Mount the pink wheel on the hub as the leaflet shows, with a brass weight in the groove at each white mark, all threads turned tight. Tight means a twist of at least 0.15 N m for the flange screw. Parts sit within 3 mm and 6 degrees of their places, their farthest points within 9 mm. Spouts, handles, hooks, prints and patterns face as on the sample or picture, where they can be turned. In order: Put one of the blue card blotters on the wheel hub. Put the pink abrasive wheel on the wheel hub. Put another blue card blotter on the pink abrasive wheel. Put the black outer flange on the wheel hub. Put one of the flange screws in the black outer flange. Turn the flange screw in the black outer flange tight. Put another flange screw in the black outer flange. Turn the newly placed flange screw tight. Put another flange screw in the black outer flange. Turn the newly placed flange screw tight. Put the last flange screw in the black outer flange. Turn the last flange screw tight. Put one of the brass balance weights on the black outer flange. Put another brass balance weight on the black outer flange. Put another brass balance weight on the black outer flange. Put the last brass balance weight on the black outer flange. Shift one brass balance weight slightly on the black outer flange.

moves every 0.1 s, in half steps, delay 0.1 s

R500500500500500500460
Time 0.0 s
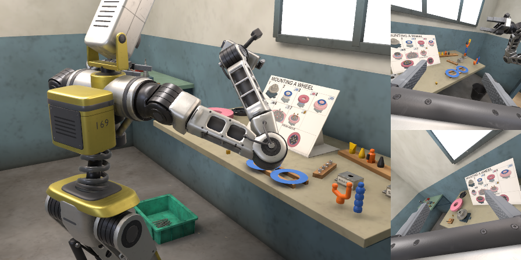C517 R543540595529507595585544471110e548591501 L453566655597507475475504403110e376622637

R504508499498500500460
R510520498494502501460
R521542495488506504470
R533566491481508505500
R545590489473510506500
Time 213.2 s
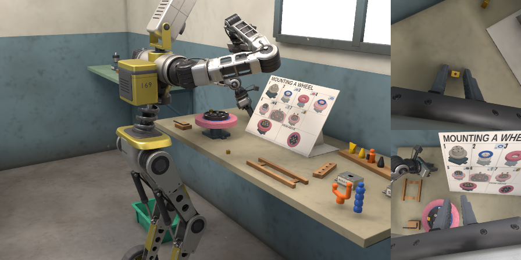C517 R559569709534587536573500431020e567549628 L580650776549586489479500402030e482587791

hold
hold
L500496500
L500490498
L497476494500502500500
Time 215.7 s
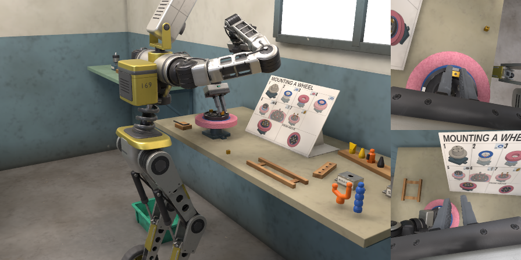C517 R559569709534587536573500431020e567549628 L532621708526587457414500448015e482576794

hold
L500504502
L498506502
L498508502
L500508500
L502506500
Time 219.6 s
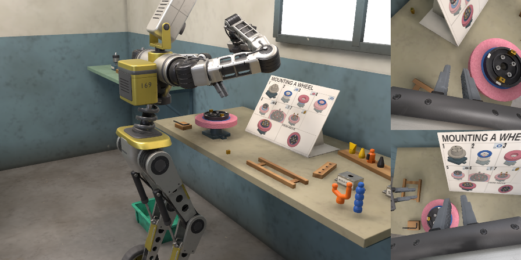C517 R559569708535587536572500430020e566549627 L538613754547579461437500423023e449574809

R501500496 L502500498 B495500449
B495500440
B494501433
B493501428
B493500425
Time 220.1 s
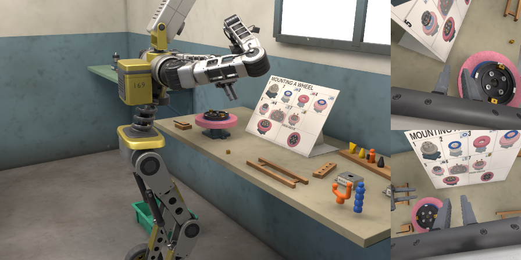C517 R560569685541587528557500418020e550549604 L549614735539579453422500437023e472574807

L500498498 B494500425
B494501429
B494501435
B495500442
L500500502 B496500452
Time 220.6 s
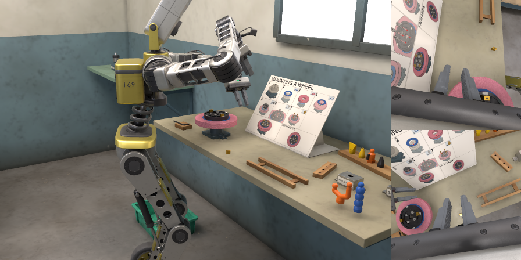C517 R555569658547587517534500406020e523549580 L556613709526579445409500458023e502574796

Le498494502 B497500464
B498500477
R500500502 B499500490
R500500502 L498502502
R501500504
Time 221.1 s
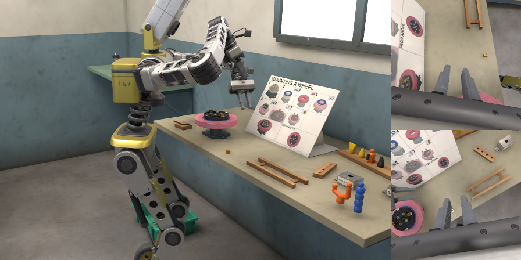C517 R549569643549587510521500402020e508549572 L557613693518579442404500472023e514574789

R500500502 L500500502
hold
hold
hold
L502494510500498500506
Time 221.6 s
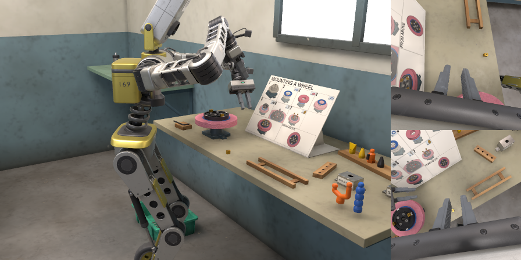C517 R549569643549587510521500402020e509549573 L557613694518579442404500471023e514574789

L502488524498496500500
L504484552496494499500
L508484580496490499500
L510490604496486501500
L511494620496486499500
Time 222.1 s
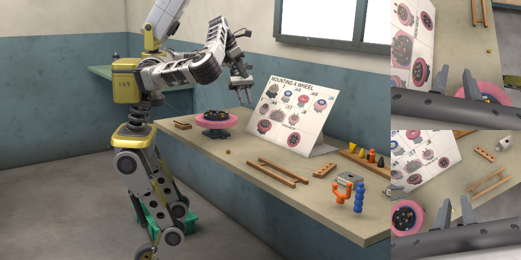C517 R549569643549587510521500402020e509549572 L559610707522578441406500465029e506572796

L512498628494486499500
L512498630494484499500
L512500628494484499500
L512500628494486501500
L512498630496486501500
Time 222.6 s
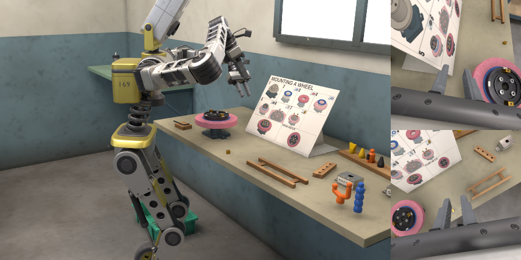C517 R549569643549587510521500402020e509549572 L562609742531574440412498452029e482569807

L514498625496484499500
L525500607494484499500
L542500585494484499500
L568500546496484499500
L591502510496486499500
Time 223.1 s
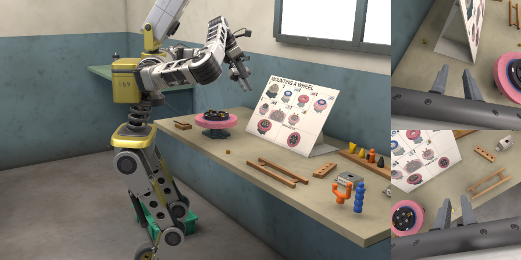C517 R549569643549587510521500402020e509549572 L570609771540570441420495440029e475567808

L611504483494486499500e591518476
L618508467494484499500e600516464
L614522464496482499500
L600550466496484501500
L587576472496484499500
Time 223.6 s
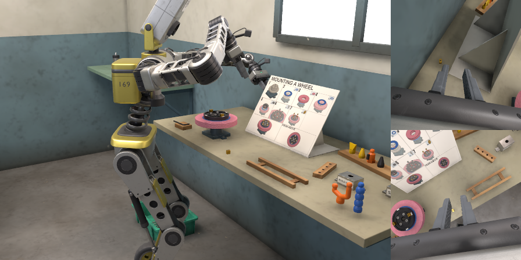C517 R549569643549587510521500402020e509549573 L599613765548567444429492430029e498572801

L575592474495484497500
L563594478496484499500
L552586482496486499500
L536562486498490498500
L523538492
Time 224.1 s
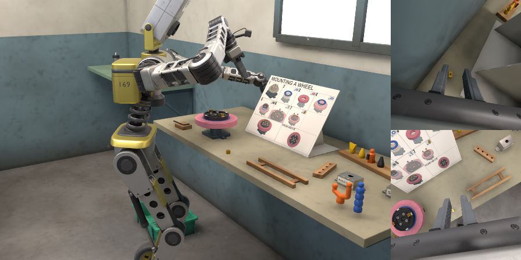C517 R549569643549587510521500402020e509549573 L616636760556564447439489422029e514584786

L510516496500498500500
hold
hold
L500500500
L502502500
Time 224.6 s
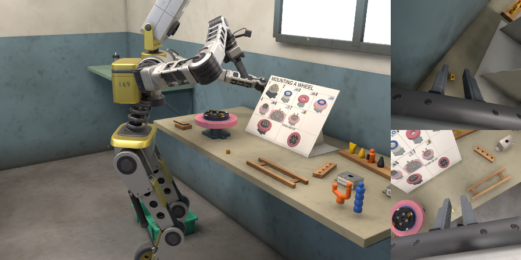C517 R549569643549587510521500402020e509549573 L618639759557564448440489421029e517587782

L502506498
L500514498
L500526498500498498500
L501534496
L501530496
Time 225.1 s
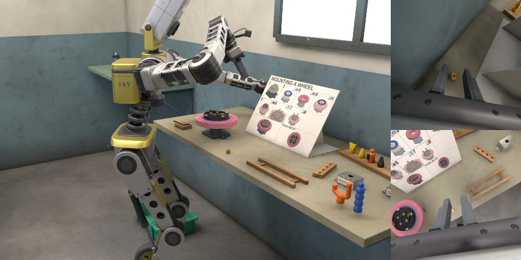C517 R549569643549587510521500402020e509549573 L618642759557563448440489420029e517589781

L500524498
L498520498
L500514498498498500500
L500508500
L500504500500500500500
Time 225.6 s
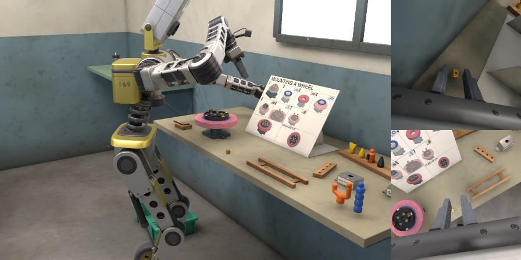C517 R549569643549587510521500402020e509549573 L619648758558563448441489420029e518592778

L500502500
hold
hold
L500500500500500500471
hold
hold
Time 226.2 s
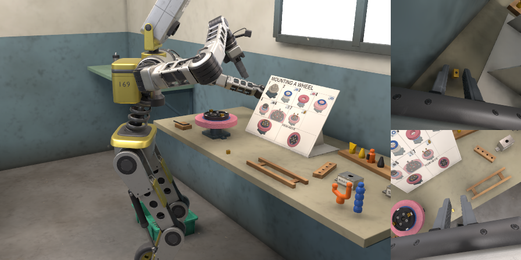C517 R549569643549587510521500402020e509549573 L618649758558563448441489420014e518592778

hold
L500498500
L498492500
L496484503
L493474507502498500500
L486466514504494497500
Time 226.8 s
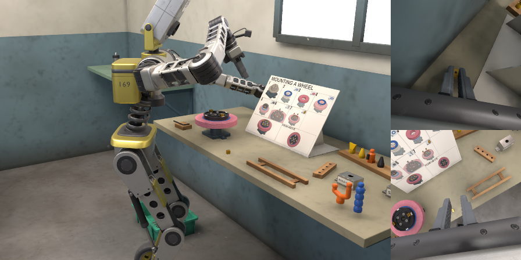C517 R549569643549587510521500402020e509549573 L618647758558563448441489420010e518591780

L475462522505492495500
L460458527507492495500
L444456529507492495500
L426454522507496495500
L412452510505500495500
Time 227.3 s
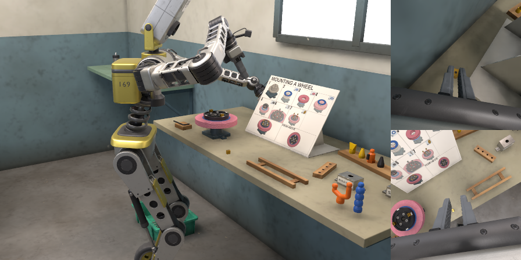C517 R549569643549587510521500402020e509549573 L611638763563564456446495416010e505583795

L406448492504502497500
L405444474504502501500
L410440457505500503500
L421436446507496505500
L433436432507492505500
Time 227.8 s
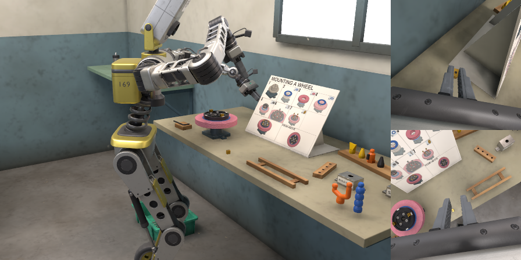C517 R549569643549587510521500402020e509549573 L585622761566564461447501415010e482571807

L447442419507490503500
L465452408506490499500
L486462399502490498500
L507472392498488498500e589512474
L523480389494486499500e609510459
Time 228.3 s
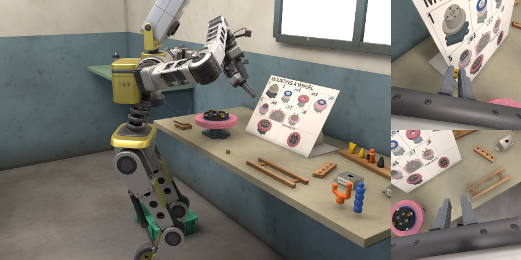C517 R549569643549587510521500402020e509549573 L572608739568567470455506411010e484569807

L531480390492484499500
L538480393492484501500
L541482400494486501500
L540488409496490501500
L534492422498494498500
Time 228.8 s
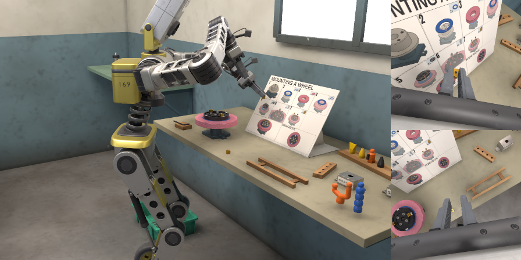C517 R549569643549587510521500402020e509549573 L581603710571566476468500405010e514572790

L529498437
L521502456500502498500
L514504474
L506504487500502498500e507496491
hold
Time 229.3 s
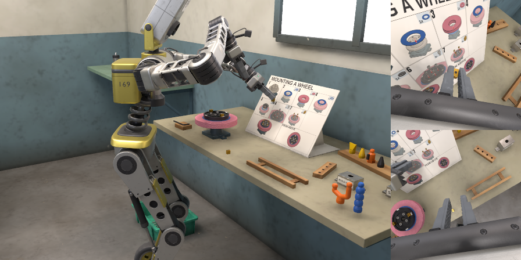C517 R549569643549587510521500402020e509549573 L588602695573565477469500405010e525574776

hold
hold
L500500500 B499500501
B492500509
B479500523
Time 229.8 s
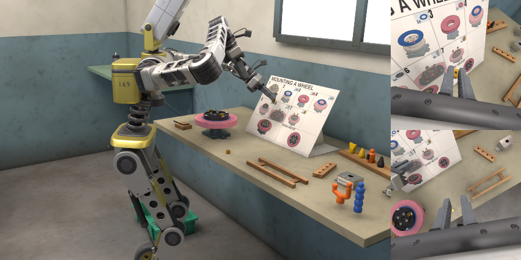C517 R549569643549587510521500402020e509549573 L588602694573564476469500405010e525574776

R496498503 B464499538
L495496505 B451498550
R496498503 B444497558
B442497560
B445497558
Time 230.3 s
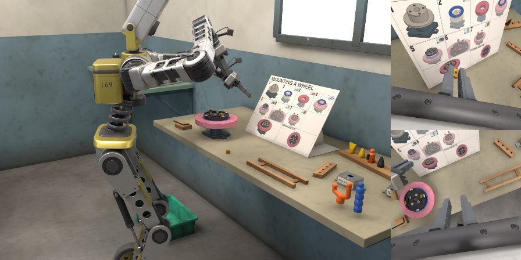C517 R530569661546587518537500407020e504549583 L559602718576564489486500401010e490574786

B452497551
B463498540
B476499525
R504502499 L504502499
R504502497 L504502497
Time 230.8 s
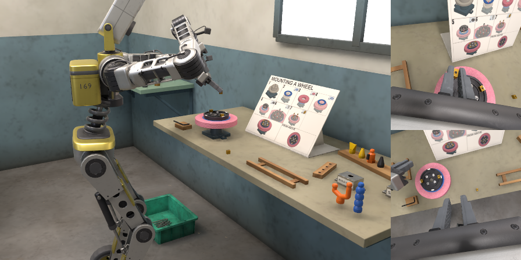C517 R510569673543587525551499414020e496549593 L531602734577564501501500400010e447574791

hold
hold
L498498500
hold
hold
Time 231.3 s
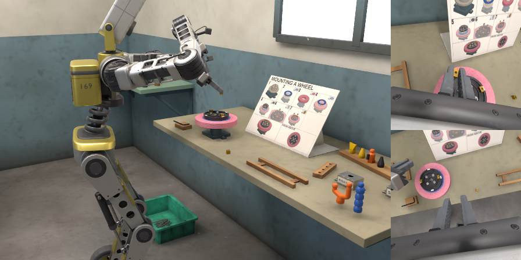C517 R511569673543587525551500414020e496549593 L532602733577564501501500400010e448574791

hold
L500500500500502500500
L502506498500510500500
L503514493500520500500
L506528487500542500500
L509538480500560500500
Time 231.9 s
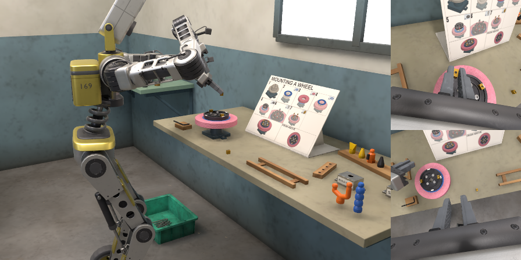C517 R511569672543587525551500414020e496549593 L533604732576564492489500401010e446574792

L507538481500562500500e482490513
L505536481500556500500e491488507
L505532483500554500500
L504534485500554500500
L504532485500554498500
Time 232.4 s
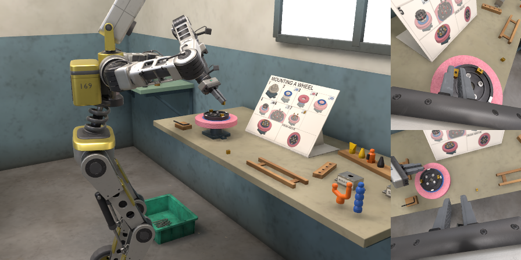C517 R511569672543587525551500414020e496549593 L535614727563565457443500418010e443574794

L502530486500552498500e519550477
L500522486500542500500e516552475
L498516490500528500500e515536479
L499508494500514498500
hold
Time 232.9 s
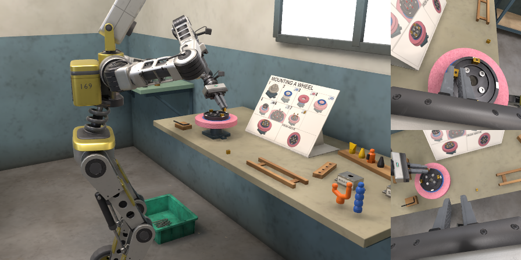C517 R512569672543587525551500414020e496549593 L535621724540564435415500448010e447584789

hold
hold
L500504502
L500506502
L500508502
L502508500
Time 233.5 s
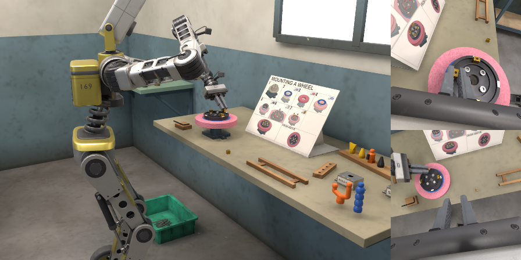C517 R511569672543587525551500414020e496549593 L535622724540564434414500448010e447585788

L500508500
L500508500
L500508500
L500506500
hold
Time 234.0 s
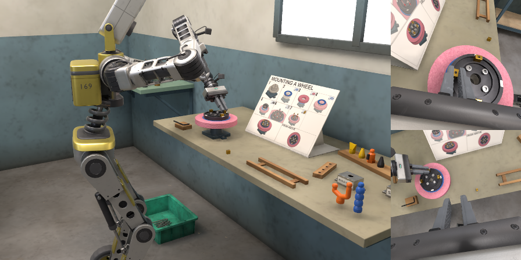C517 R511569672543587525551500414020e496549593 L535624724540564434415500448010e447586788

hold
L500504500502500502510
L500504500502500502508
hold
hold
R500494500 L500498500
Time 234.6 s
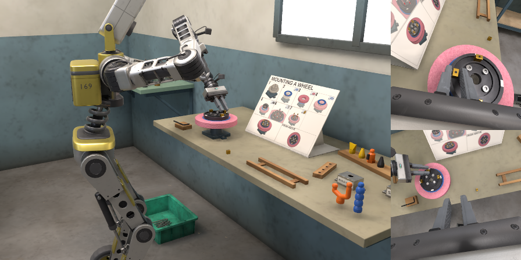C517 R511569672543587525551500414020e496549593 L535624724540564435415500448018e447586788

R500482500 L500494500
R500466500 L501486492
R500452500 L501482478502502502500
R500452500e491464505 L499486456505504503500
R500462500e488464500 L501492431507504503500
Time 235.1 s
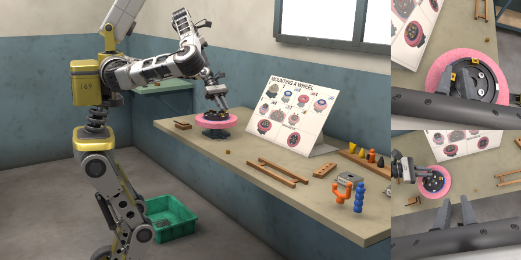C517 R511561673543587525551500414020e496546594 L535621721538566435414500449018e448585787

R498476500e492476499 L500502407511504504500
R500490500 L501506392513506506500
L501512389513506508500
L503514388513506508500
L502512386513506506500
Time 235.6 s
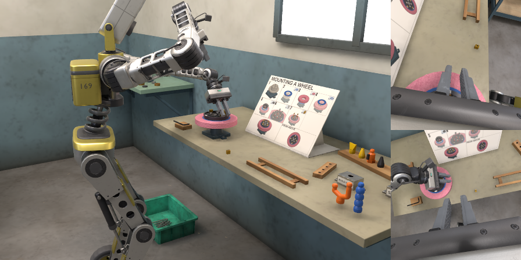C517 R511556672543587525551500414020e494540594 L535623694531574441411500453018e461580775

L500514387513506506500
L501520392513504506500
L501532401513504506500
L499544415513506506500
L500554433511506506500
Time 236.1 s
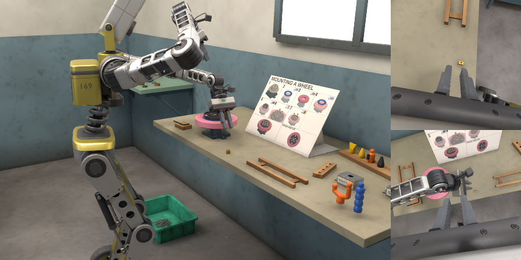C517 R511556672543587525551500414020e494540594 L536628667524582449409500458018e474578749

L499552454509504505500
L500540472506502501500
L500522488
L499508496500500500500
hold
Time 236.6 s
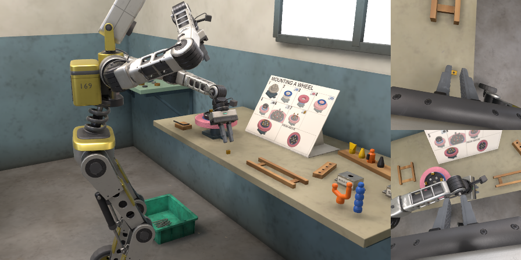C517 R511556672543587525551500414020e494540594 L535640656520587454408500461018e475582732

L500500500
hold
hold
hold
R502500500
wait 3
L502506500500498500512
L502514500500496500500
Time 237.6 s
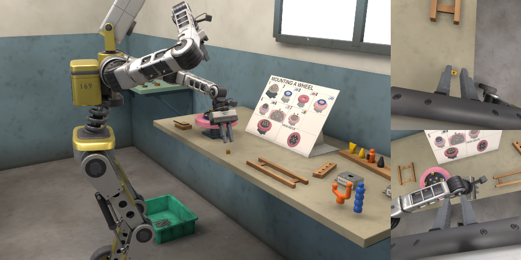C517 R512556672543587525551500414020e494541594 L535640656520586454408500461018e475582732

L500526498500492500500
L502532498500488500500
L502530498500490502500
L500526500502494500500
L500518500500496500500
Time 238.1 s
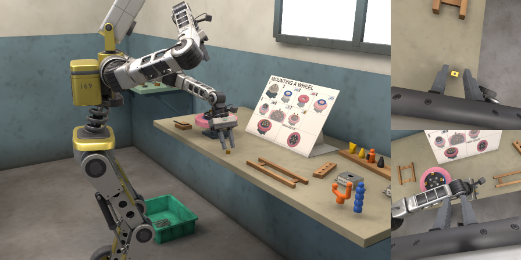C517 R512556672543587525551500414020e494541594 L536647655523587456411500454030e474585730

L500514500
L500508500500500500500
L500506500
L500502500
hold
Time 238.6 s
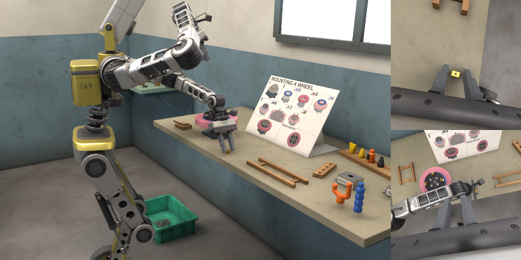C517 R512556672543587525551500414020e494541594 L536650655523587456412500453030e473587730

hold
hold
L500500500500500500470
hold
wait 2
L500496500
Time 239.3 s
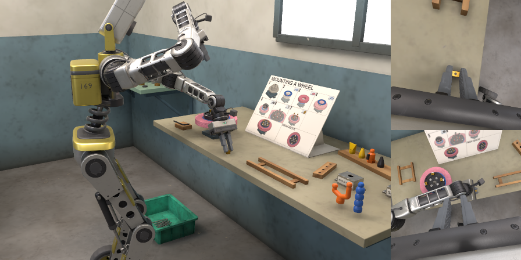C517 R512556672543587525551500414020e494541594 L536650655523587456412500453015e473587730

L500492500
L499476504500494500500
L494456511500482500500
L486438525500466500500
L477426536500452500500
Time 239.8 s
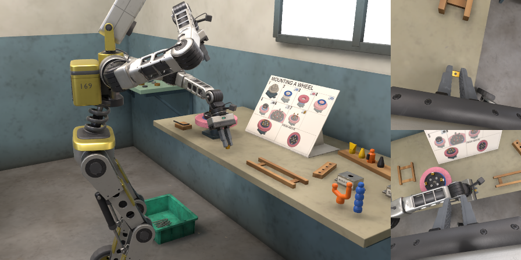C517 R512556672543587525551500414020e494541594 L535643657528587459417500444015e474583733

L467422550500438502500e500448563
L455430564500426502500e493460562
L448444581500418500500
L447464599500416500500
L453482615500416502500
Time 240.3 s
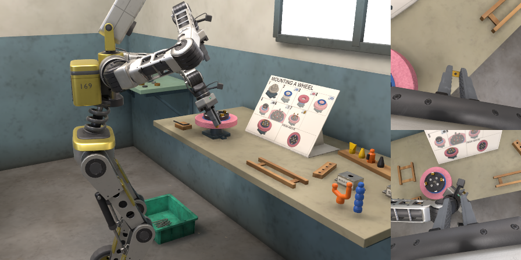C517 R512556672543587525551500414020e494541594 L524625674548586483467500406015e474570750

L465490627500416502500
L477494627500418500500
L486496618500426500500e484486539
L493496598502440502500e487484532
L496496567502458502500e491490518
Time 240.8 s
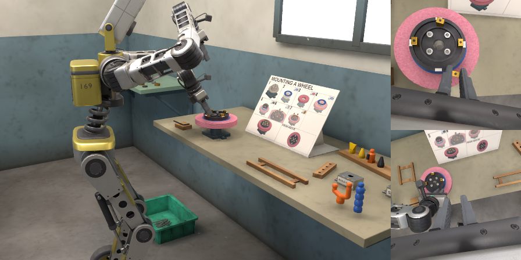C517 R512556672543587525551500414020e494541594 L517622706547586518537499407015e469567764

L496500537500476502500
L499500516500490502500
hold
hold
hold
L500504500
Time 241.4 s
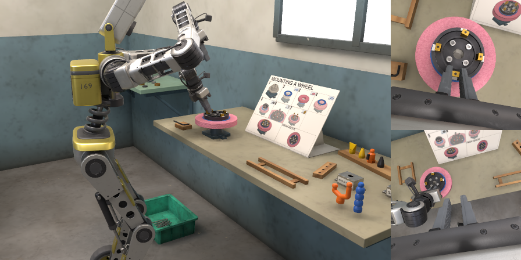C517 R512556672543587525551500414020e494541594 L516621714543587526551500414015e468565767

L500508500
L500508500
L500508498
L500508498
L500508500
